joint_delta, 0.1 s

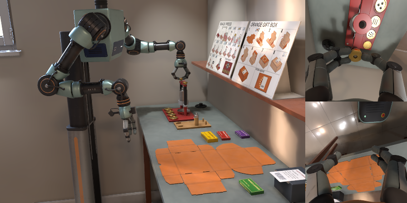R joints -45 6 137 4 -84 -85, 216 -248 128, 14 0 -99, 0 100 0, 74, tips 0 -46 145, 12 45 147, -12 45 147. L joints 2 62 89 62 -92 23, 420 551 236, -1 0 -100, -92 -40 1, 20, tips 0 19 129, 12 -18 130, -12 -18 130. Torso joints 936. Base. Camera 513 -1608 645, -13 96 -25, 99 13 -4

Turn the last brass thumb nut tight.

R500502500501500501501t500500500i500500500m500500500 L501500501498499215486t500492496i500508497m500507497 B500500500
